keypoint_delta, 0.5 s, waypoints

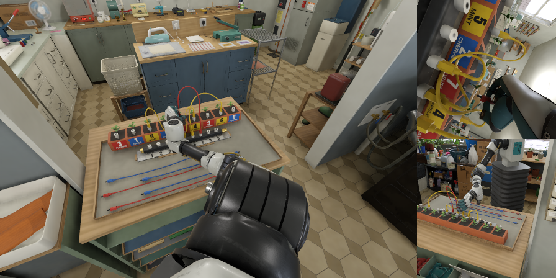R -141 558 732, 46 32 83, -87 2 48, 0, tips 17 37 105, 19 58 107, 7 45 63, -10 43 56, -22 42 51. Base. Head -66 45. Camera 704, 0 71 70, 100 0 0

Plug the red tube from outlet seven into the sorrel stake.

R495504515499501501499501501t503518490i504480486m500500500r500500500l501500500
